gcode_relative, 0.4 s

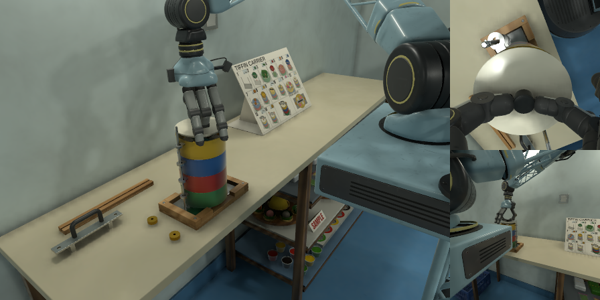R 542 157 242, -5 1 -100, -88 47 5, 22, tips 0 -25 158, 30 97 176, 0 20 159, -30 95 176. Base. Camera -72 759 592, 59 -67 -45, -76 -64 -4

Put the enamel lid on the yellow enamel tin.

G91 G1 X0.0 Y-0.2 Z-1.5 A0.0 B0.0 C0.0 S6.9
